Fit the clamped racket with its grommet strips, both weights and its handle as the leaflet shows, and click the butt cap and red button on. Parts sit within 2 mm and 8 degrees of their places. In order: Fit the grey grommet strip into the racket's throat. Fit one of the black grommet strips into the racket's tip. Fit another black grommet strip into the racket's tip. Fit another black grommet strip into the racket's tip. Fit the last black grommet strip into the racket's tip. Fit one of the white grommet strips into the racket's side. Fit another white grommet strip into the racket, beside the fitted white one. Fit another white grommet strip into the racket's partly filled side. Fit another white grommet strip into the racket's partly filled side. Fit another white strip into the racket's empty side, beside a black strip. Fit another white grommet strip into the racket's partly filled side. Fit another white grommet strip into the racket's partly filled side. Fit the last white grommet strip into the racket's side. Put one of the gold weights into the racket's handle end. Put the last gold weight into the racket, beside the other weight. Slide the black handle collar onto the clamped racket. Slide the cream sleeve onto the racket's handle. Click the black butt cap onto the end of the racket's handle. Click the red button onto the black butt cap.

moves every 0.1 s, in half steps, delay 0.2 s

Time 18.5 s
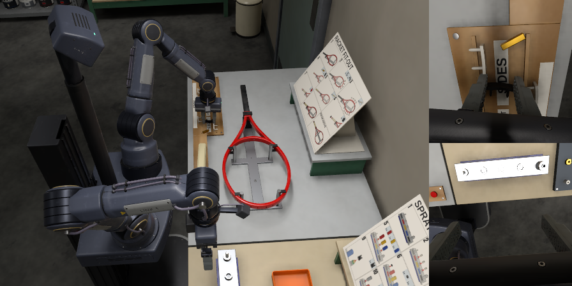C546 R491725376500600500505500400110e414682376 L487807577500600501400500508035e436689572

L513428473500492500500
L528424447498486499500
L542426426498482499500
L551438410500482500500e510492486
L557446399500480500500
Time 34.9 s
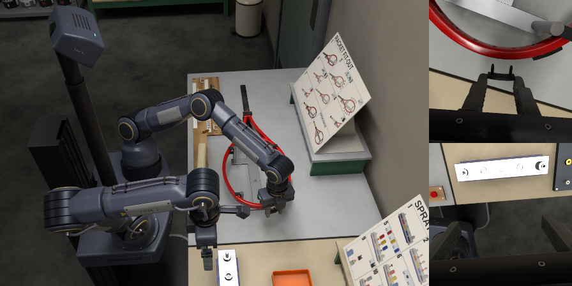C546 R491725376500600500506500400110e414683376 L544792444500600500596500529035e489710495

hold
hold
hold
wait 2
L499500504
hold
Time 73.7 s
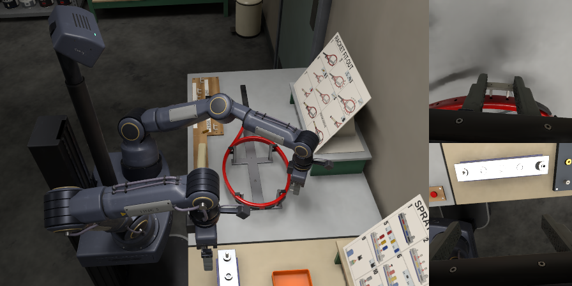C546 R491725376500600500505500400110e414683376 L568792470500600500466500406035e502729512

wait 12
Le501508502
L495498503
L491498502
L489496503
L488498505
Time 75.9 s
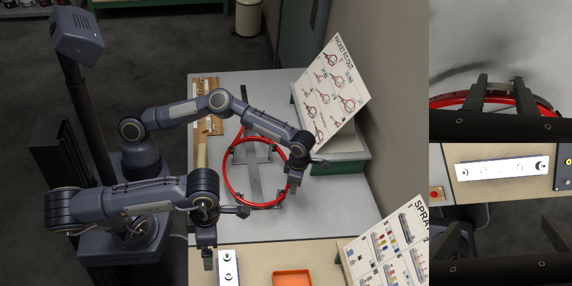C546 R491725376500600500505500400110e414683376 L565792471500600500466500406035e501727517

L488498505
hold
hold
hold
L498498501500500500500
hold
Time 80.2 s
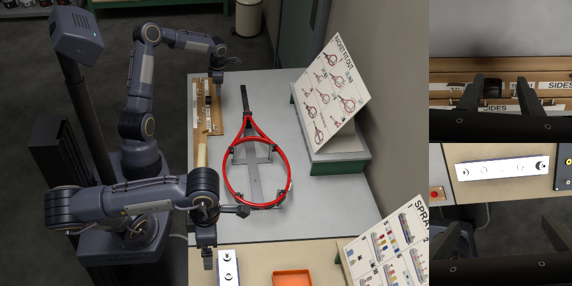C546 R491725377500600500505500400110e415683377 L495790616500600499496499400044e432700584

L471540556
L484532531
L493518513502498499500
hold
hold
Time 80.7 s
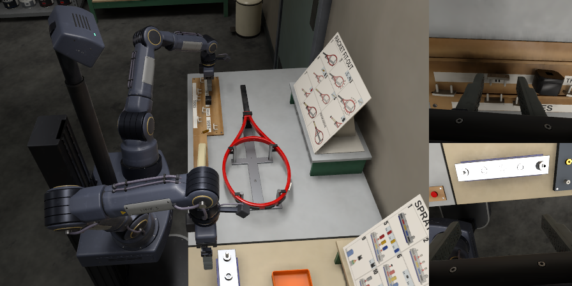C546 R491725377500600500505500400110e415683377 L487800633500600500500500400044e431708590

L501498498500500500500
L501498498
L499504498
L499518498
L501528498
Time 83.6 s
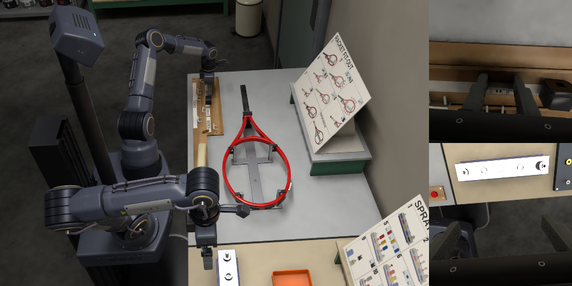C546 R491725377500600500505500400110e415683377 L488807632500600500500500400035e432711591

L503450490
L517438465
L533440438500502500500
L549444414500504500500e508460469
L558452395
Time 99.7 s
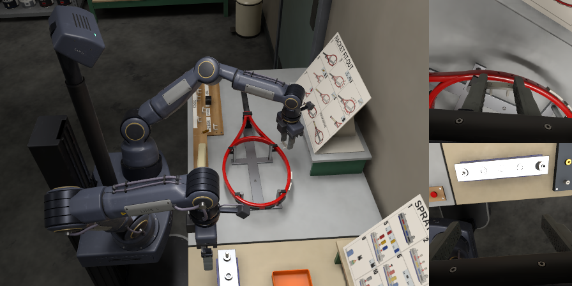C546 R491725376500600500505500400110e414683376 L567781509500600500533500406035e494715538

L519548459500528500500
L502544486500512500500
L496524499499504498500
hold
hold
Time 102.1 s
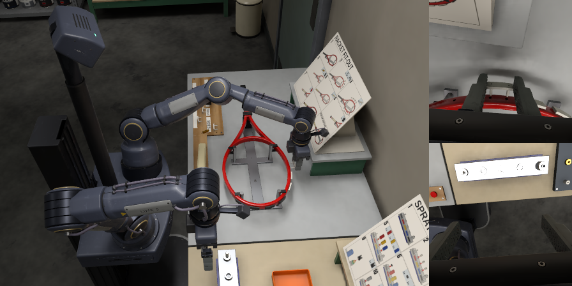C546 R491725376500600500505500400110e414683376 L571792499500600500510500400035e499724530

L485498500e497496512
L485498500e497496510
L485500500
L485500500
L485500500
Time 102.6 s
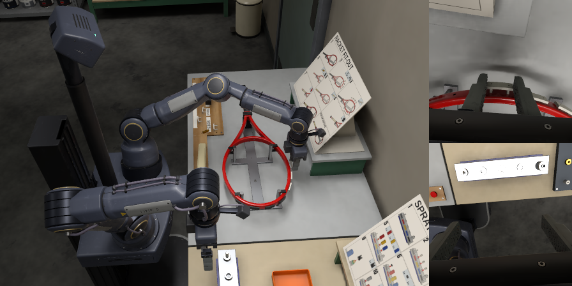C546 R491725376500600500505500400110e414683376 L568792499500600500510500400035e498722533

L487500501
hold
hold
L498498501500500500500
hold
hold
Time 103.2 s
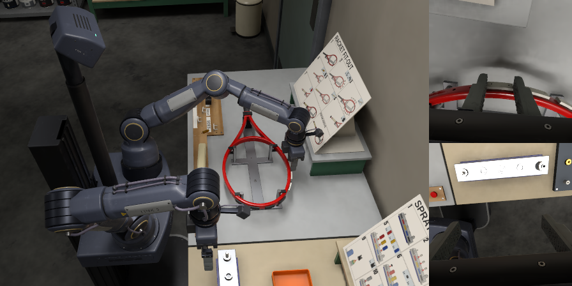C546 R491725376500600500505500400110e414683376 L567792499501600500510500401035e497720534

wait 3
L498500501500500500510
L498500501500500500506
hold
hold
L499490502
L502468501
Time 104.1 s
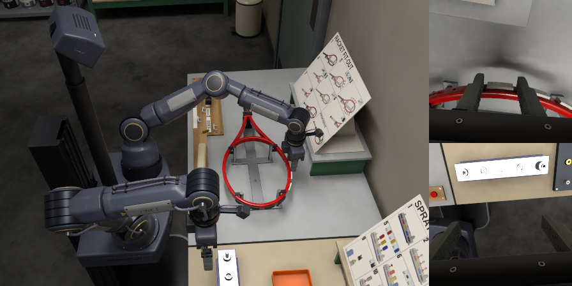C546 R491725376500600500505500400110e414683376 L567792499501600500510500401045e497721534

L497450510500494500500
L482446528500476500500
L458454551500458500503
L438464573500440500500
L424476585499430502500
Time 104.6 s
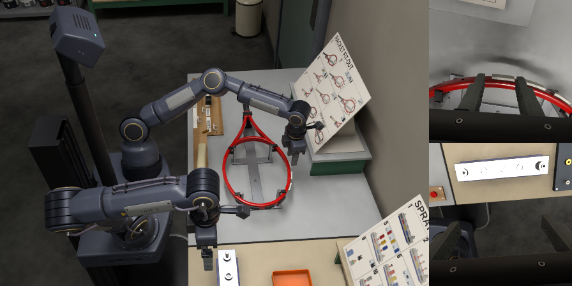C546 R491725376500600500505500400110e414683376 L565783503501600500522500402041e492713538

L417486594499424502500
L416492592498426499500e420444562
L415496594500426500500e417450555
L414500593500424500500
L414504593499424502500
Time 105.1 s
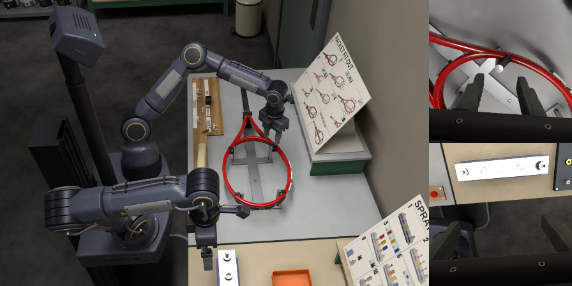C546 R491725376500600500505500400110e414683376 L545778525501600500576499435044e472697554

L415506594499424502500
L418508590500426500500
L416510592500426500500
L414512593500424500500
L414514591499424502500
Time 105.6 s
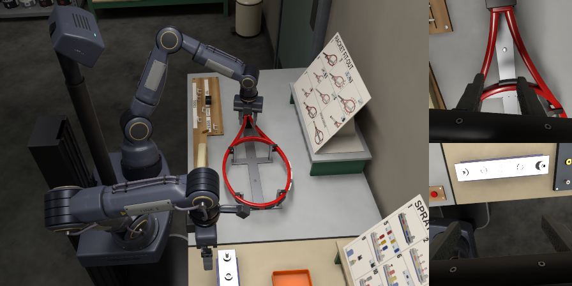C546 R491725376500600500505500400110e415683377 L523780549501600500600499498044e451686559

L414518591499426502500
L418520590500428500500
L419522588500426500500
L418526586500426500500
L419530586500426500500
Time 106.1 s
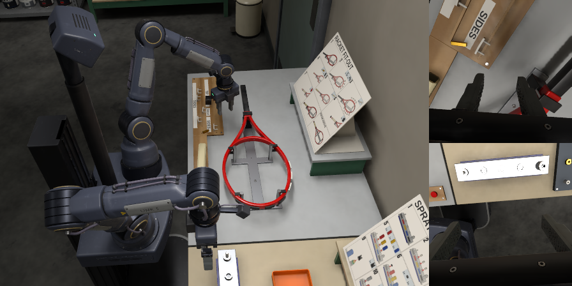C546 R491725376500600500505500400110e415683377 L501785574500600500578500563044e437682559

L422538585502428501500
L431542575502434501500e497510520
L443546561500442500500
L463542538500456500500
L480534520502472501500
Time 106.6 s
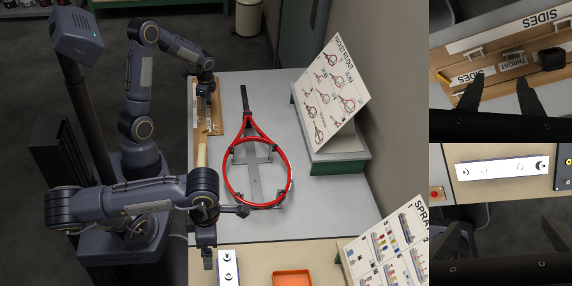C546 R491725377500600500505500400110e415683377 L481795595500600500524500597044e435683563

L492516506502488501500
L498504501
hold
hold
hold
hold
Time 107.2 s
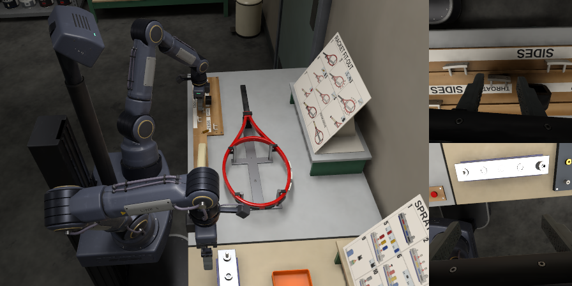C546 R491725377500600500505500400110e415683377 L478801599500600500507500600044e437685564

L499498498
hold
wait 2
L500516500
L498530499500498500500
L498532499
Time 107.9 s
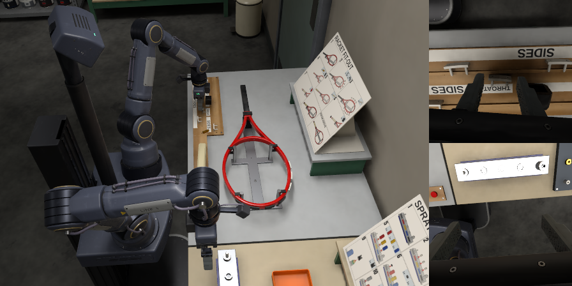C546 R491725376500600500505500400110e415683377 L478802599500600500507500600044e437685565

L498522499
hold
L498502499
hold
L498498499500500500460
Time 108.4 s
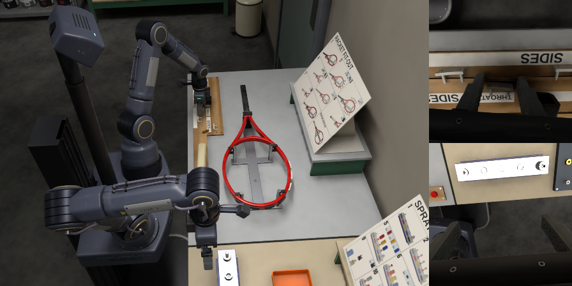C546 R491725377500600500505500400110e415683377 L478807599500600500506500600044e440687567

L498498499500500500460
L500498500500500500460
hold
L498500499500500500490
L498500499500500500490
L498500499500500500490
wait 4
L499474498
L504450493500506500500
L525434476500528500500
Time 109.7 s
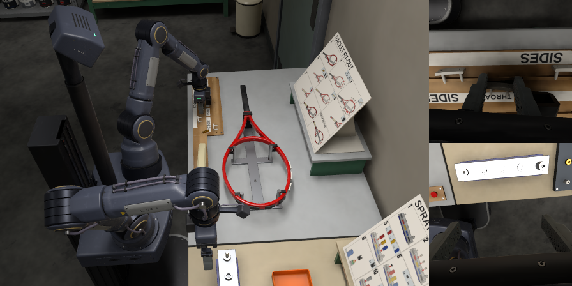C546 R491725377500600500505500400110e415683377 L478807599499600500506500600035e439686566

L549434455498550499500
L570438438500566500500
L581448426500574500500
L590454416500578500500
L591462414498578499500
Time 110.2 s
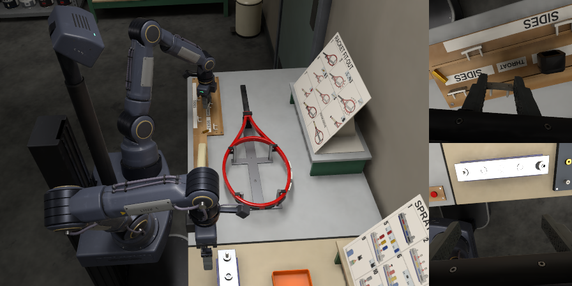C546 R491725377500600500505500400110e415683377 L490790588500600500543500590035e436682560

L591466414498578499500e537514508
L590472416500576500500
L593474413500576500500
L593478413498576499500
L593480413498576499500
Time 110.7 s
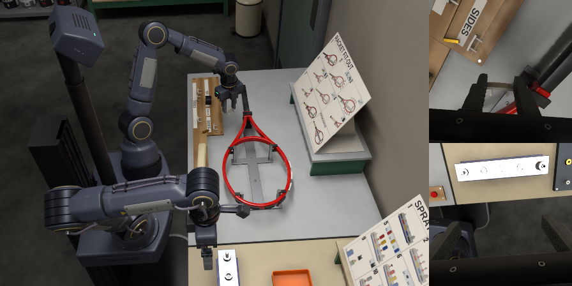C546 R491725377500600500505500400110e415683377 L514781566499600500592500539035e448685561

L593484413501578498500
L593488413501578498500
L594492411501578498500
L593498413500576500500e590558472
L594502411498576499500e593566462
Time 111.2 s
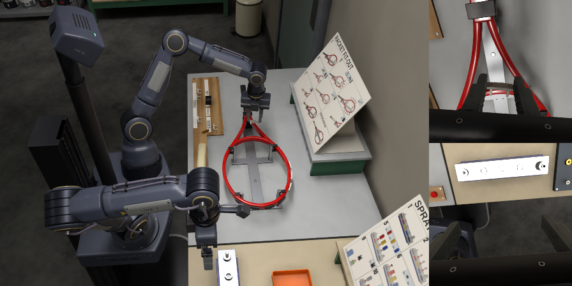C546 R491725376500600500505500400110e414683376 L539777543500600500595501470035e469695557

L594512411498576499500e592574448
L589522414501576498500
L571540428501570498500
L552552443501560498500
L527556468501538498500
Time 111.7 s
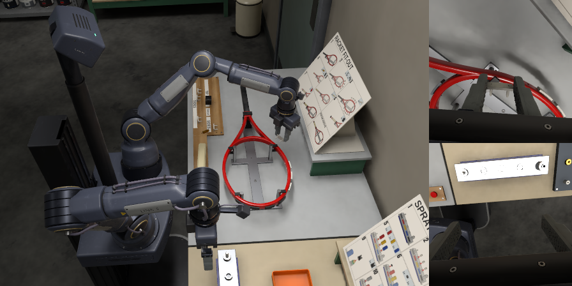C546 R491725376500600500505500400110e414683376 L564780520499600500554500416035e492714543

L505548487501518498500
L496528499499506498500
hold
hold
L498498501
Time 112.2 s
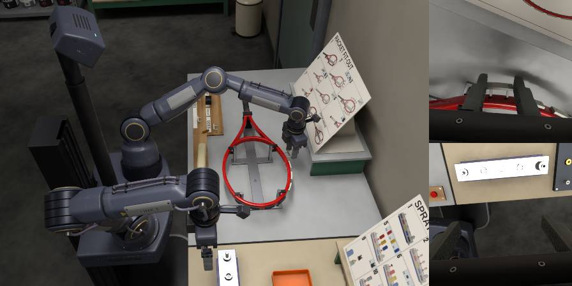C546 R491725376500600500505500400110e414683376 L569792513500600500532500405035e496720540

hold
hold
L497498503
hold
hold
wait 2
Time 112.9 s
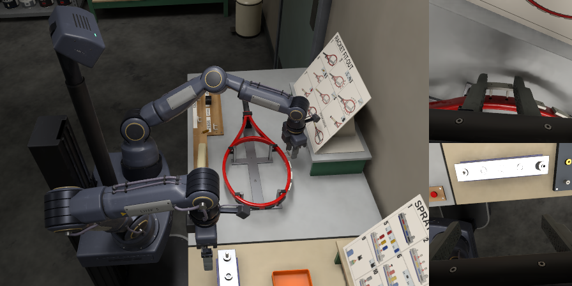C546 R491725376500600500505500400110e414683376 L569792514500600500532500405035e496720540

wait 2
L496498501
L496500501501500498500
L494500500
L490498497
L486498496
L486498498
L486500498
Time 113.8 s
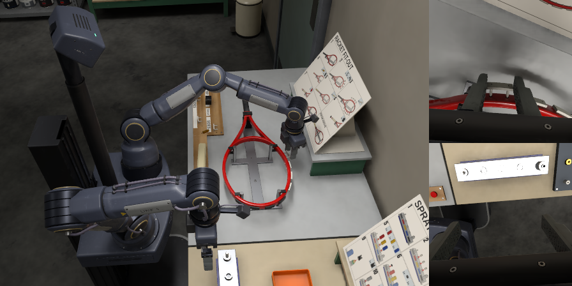C546 R491725376500600500505500400110e414683376 L567792513501600500532500405035e495718541

L488498497
L486498496
L486498498
L488500499
hold
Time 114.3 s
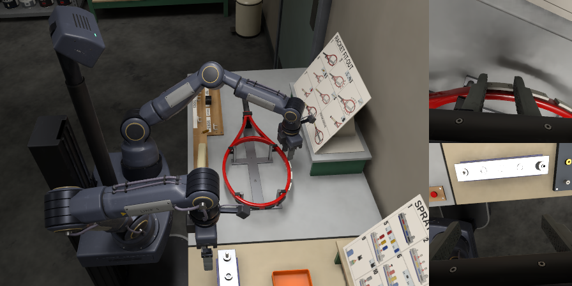C546 R491725376500600500505500400110e414683376 L564792512501600500532500405035e493716542

hold
L498498501500500500500
hold
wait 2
L498498501500500500510
L498498501500500500506
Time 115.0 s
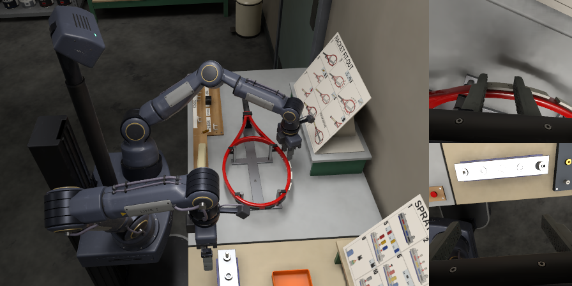C546 R491725376500600500505500400110e414683376 L564792512502600500533500405035e493716542

hold
hold
hold
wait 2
L498484499
L499460502
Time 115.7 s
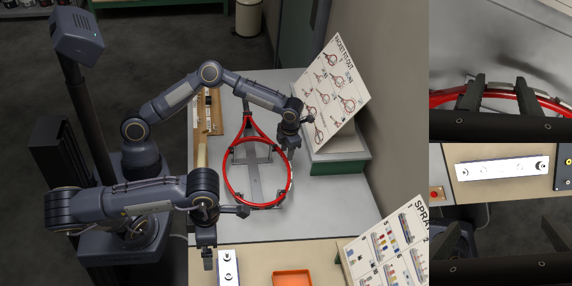C546 R491725376500600500505500400110e414683376 L564792512501600500533500405041e493716542

L489446512499502502500
L470444527499504502503
L444456547500506500500
L419468564500508500500
L404482576500510500500
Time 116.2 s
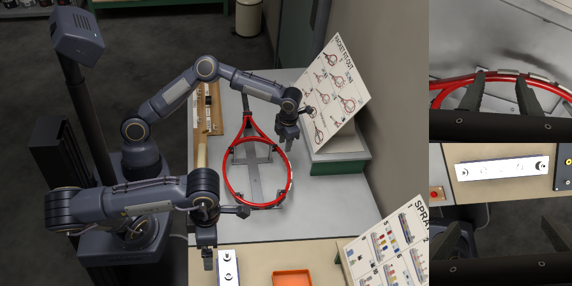C546 R491725376500600500505500400110e414683376 L558780517501600500530500405041e486708547

L401494577500510500500e412452566
L399502577499510502500
L400508575499510502500
L400514573499510502500
L400518575499510502500
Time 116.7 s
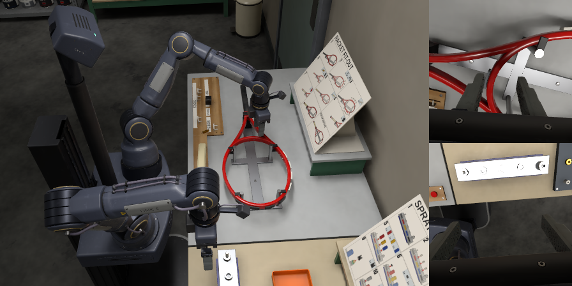C546 R491725376500600500505500400110e414683376 L533779537501600500521500402044e462694562

L402522574499510502500
L402526574499510502500
L402534574500510500500
L405540570500510500500
L415546563501510502500
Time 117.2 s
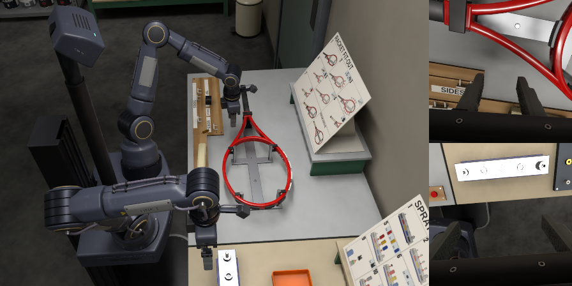C546 R491725376500600500505500400110e415683377 L507786557501600500512500401044e440686565

L426554555501508502500
L449550536500506500500
L470544521500506500500e499514520
L488528507
L496512501
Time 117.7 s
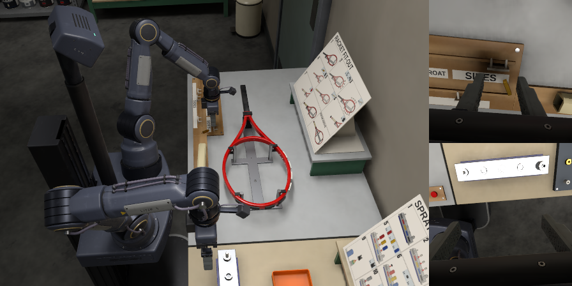C546 R491725376500600500505500400110e415683377 L491799569500600500505500400044e434686567

hold
hold
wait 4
L500514500
L498530499500502500500
L498532499
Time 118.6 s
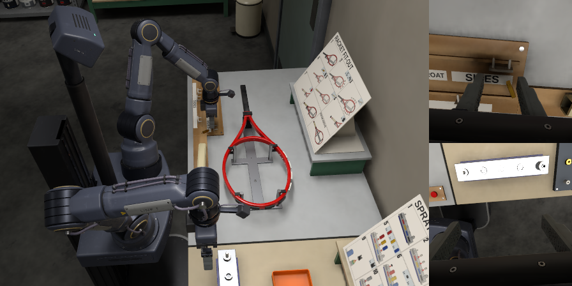C546 R491725376500600500505500400110e415683377 L490801569500600500504500400044e436687568

L498522499
L498512499
hold
hold
L498498499500500500460
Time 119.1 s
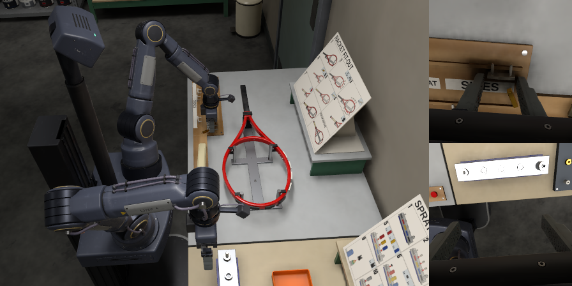C546 R491725377500600500505500400110e415683377 L490807569500600500503500400044e439690571

L498498499500500500460
L500498500500500500460
hold
L498498499500500500464
hold
hold
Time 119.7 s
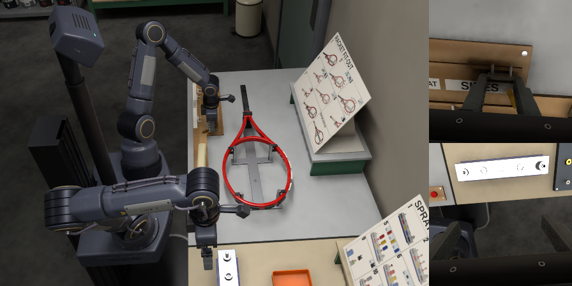C546 R491725377500600500505500400110e415683377 L490807569499600500503500400035e439690571

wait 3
L499476498
L498452491
L502440461501494498500
L503442426500490500500
L504448398500488500500
L507454380500486500500
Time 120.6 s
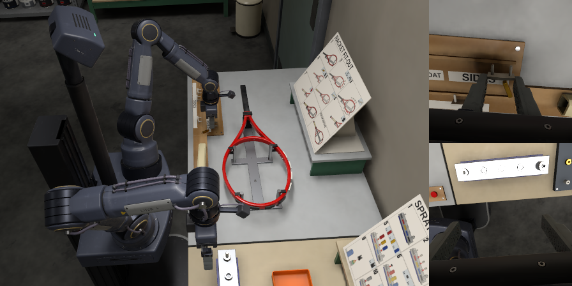C546 R491725377500600500505500400110e415683377 L491797563500600500506500400035e434684564

L507460370498486499500
L507466370498486499500
L506470367498484501500e539504494
L508476368498484501500e555510496
L508480368498484499500e570514487
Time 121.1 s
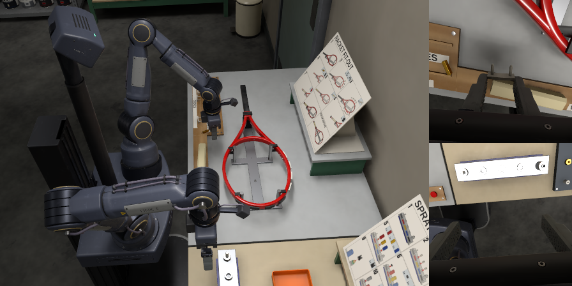C546 R491725376500600500505500400110e415683377 L493786531500600501518501402035e438681558

L508482368500486500500
L509484362498486499500
L509490364498486499500
L510498368498484499500
L510506368498484499500
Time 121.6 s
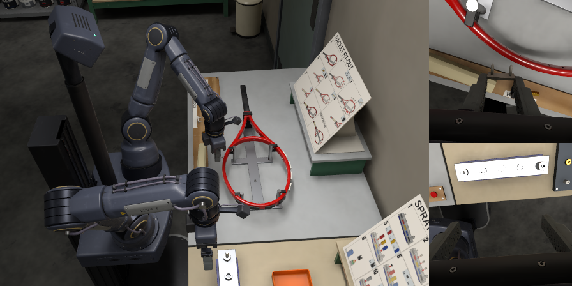C546 R491725376500600500505500400110e415683377 L496782496500600500532500405035e458685550

L509522389498486499500e576530425
L508534415498490499500
L509542451498494499500
L508542484
L504528501
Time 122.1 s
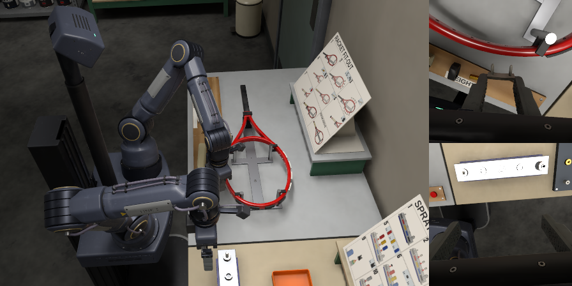C546 R491725376500600500505500400110e414683376 L498787467499600500543500410035e476692531

L501510504
hold
hold
hold
hold
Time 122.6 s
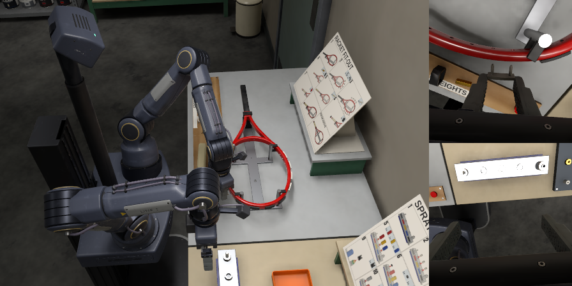C546 R491725376500600500505500400110e414683376 L499792466500600500543500410035e478693530

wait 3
L499498502
L503498503
L507498506
L509500506
L509500506
L509498506
L509498506
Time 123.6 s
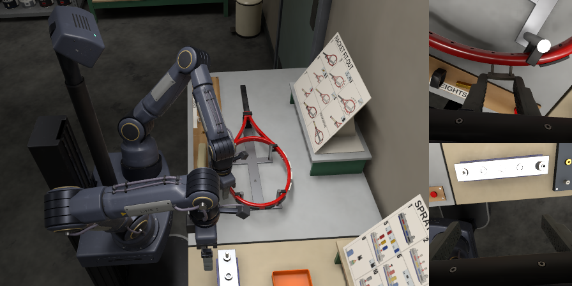C546 R491725376500600500505500400110e414683376 L501792467500600500543500410035e478693531

L509498506500500500500
L509498506
L509498506
L507498506
hold
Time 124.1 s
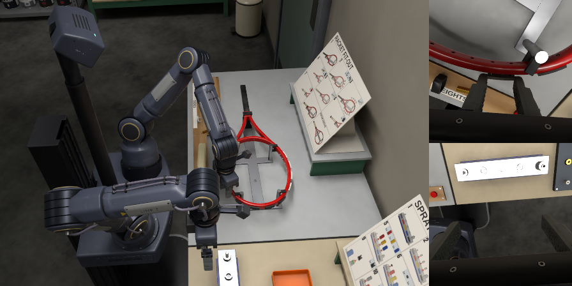C546 R491725376500600500505500400110e414683376 L504792468499600500543500410035e479694532

hold
L498498501
hold
L498498501500500500500
hold
L498498501500500500510
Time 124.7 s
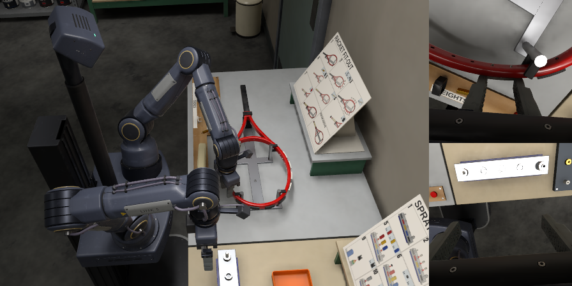C546 R491725376500600500505500400110e415683376 L504792469499600500543500410035e479694532

L498498501500500500506
hold
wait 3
L498494501
L496474501
L492456508
